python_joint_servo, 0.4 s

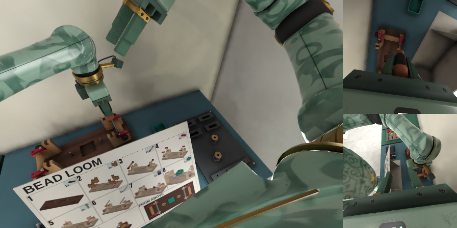R joints 97 49 -63 107 148 -90 1, 414 -99 468, 0 71 -70, 100 0 0, 44. L joints 93 3 -91 69 124 -108 13, 499 -23 233, 0 0 -100, -100 -3 0, 29. Torso joints 420. Base. Head -31 50. Camera 106 -39 606, 55 -32 -77, -51 -86 0
right.servo_j([1.688, 0.848, -1.107, 1.870, 2.591, -1.578, 0.018])
right.gripper.move(0.044)
left.servo_j([1.615, 0.049, -1.585, 1.204, 2.164, -1.888, 0.224])
left.gripper.move(0.029)
torso.move(0.420)
base.move(0.000, 0.000, 0.000)
head.move(-0.535, 0.881)

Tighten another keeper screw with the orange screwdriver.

right.servo_j([1.684, 0.848, -1.107, 1.870, 2.588, -1.576, 0.015])
left.servo_j([1.519, 0.044, -1.447, 1.203, 2.088, -2.014, -0.676])
left.gripper.move(0.019)
torso.move(0.421)
head.move(-0.537, 0.879)
